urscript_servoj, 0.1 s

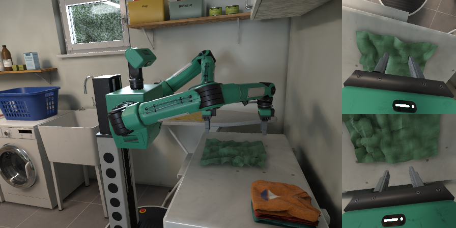R joints 106 4 -107 60 -68 84 -127, 701 22 134, 0 1 -100, 1 100 1, 50. L joints 126 20 -114 120 116 -67 87, 422 29 133, 0 0 -100, 1 100 0, 50. Torso joints 556. Base. Camera 536 -1164 551, -24 93 -26, 97 24 -6
servoj([1.8493, 0.0742, -1.8671, 1.0473, -1.1925, 1.4733, -2.2172]) # right
rq_move(139) # right
servoj([2.1977, 0.3473, -1.9871, 2.0939, 2.0287, -1.1616, 1.5186]) # left
rq_move(138) # left
set_torso([0.556])
set_base([0.000, 0.000, 0.0000])

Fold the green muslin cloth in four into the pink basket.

servoj([1.8010, 0.0876, -1.8896, 1.0790, -1.2248, 1.4164, -2.2024]) # right
servoj([2.1538, 0.3190, -2.0509, 2.1142, 1.9487, -1.0850, 1.5586]) # left
set_torso([0.554])
set_base([0.000, 0.000, 0.0004])
